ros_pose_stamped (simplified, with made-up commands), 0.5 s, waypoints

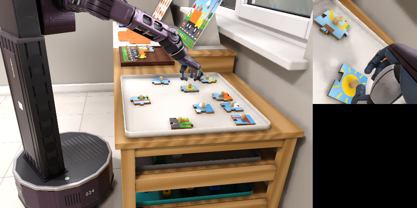R 305 -602 780, 0 0 -100, 75 -66 0, 12, tips 15 22 91, 15 57 92, 6 37 62, -8 34 55, -18 33 50. Base. Camera -492 -1239 1161, 63 65 -43, 73 -69 2
pose: {position: {x: 0.3054, y: -0.6018, z: 0.7799}, orientation: {x: 0.911, y: 0.412, z: -0.002, w: 0.001}}
gripper: {position: 0.0121}
thumb: {thumb_x: 0.0146, thumb_y: 0.0222, thumb_z: 0.0906}
index: {index_x: 0.0145, index_y: 0.0569, index_z: 0.0917}
middle: {middle_x: 0.0056, middle_y: 0.0368, middle_z: 0.0621}
ring: {ring_x: -0.0084, ring_y: 0.0340, ring_z: 0.0554}
little: {little_x: -0.0179, little_y: 0.0325, little_z: 0.0497}
base: {forward: 0.0000, left: 0.0000, turn_left: 0.000}

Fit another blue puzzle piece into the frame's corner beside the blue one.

pose: {position: {x: 0.3063, y: -0.6027, z: 0.7556}, orientation: {x: 0.911, y: 0.412, z: 0.002, w: -0.001}}
gripper: {position: 0.0047}
thumb: {thumb_x: 0.0146, thumb_y: 0.0272, thumb_z: 0.0906}
index: {index_x: 0.0150, index_y: 0.0513, index_z: 0.0916}
middle: {middle_x: 0.0046, middle_y: 0.0368, middle_z: 0.0621}
ring: {ring_x: -0.0084, ring_y: 0.0339, ring_z: 0.0549}
little: {little_x: -0.0178, little_y: 0.0324, little_z: 0.0496}
base: {forward: -0.0001, left: -0.0001, turn_left: 0.000}
